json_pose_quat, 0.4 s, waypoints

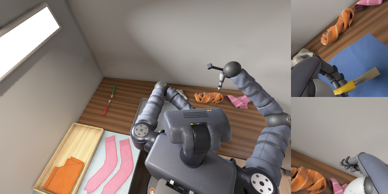R 600 -36 274, 0 0 -100, 100 0 0, 96, tips 15 -12 123, 21 106 124, 4 106 125, -13 107 122, -28 104 102. L 384 -3 60, 0 0 -100, -97 -23 0, 11, tips 15 -32 124, 23 -58 126, 6 -59 125, -10 -43 56, -22 -42 50. Base. Camera -122 11 972, 49 38 -78, 46 -88 -14
{"right": {"position": [0.600, -0.036, 0.274], "rotation": [0.000, -0.707, -0.707, 0.000], "gripper": 0.096, "thumb": [0.015, -0.012, 0.123], "index": [0.021, 0.106, 0.124], "middle": [0.004, 0.106, 0.125], "ring": [-0.013, 0.107, 0.122], "little": [-0.028, 0.104, 0.102]}, "left": {"position": [0.384, -0.003, 0.060], "rotation": [0.003, 0.784, -0.621, 0.000], "gripper": 0.011, "thumb": [0.015, -0.032, 0.124], "index": [0.023, -0.058, 0.126], "middle": [0.006, -0.059, 0.125], "ring": [-0.010, -0.043, 0.056], "little": [-0.022, -0.042, 0.050]}, "base": [0.000, 0.000, 0.000]}

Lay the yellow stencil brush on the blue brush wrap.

{"left": {"position": [0.385, -0.006, 0.033], "rotation": [0.003, 0.793, -0.610, -0.001], "gripper": 0.000, "thumb": [0.017, -0.050, 0.118], "index": [0.022, -0.046, 0.122], "middle": [0.005, -0.051, 0.122], "little": [-0.021, -0.042, 0.051]}}
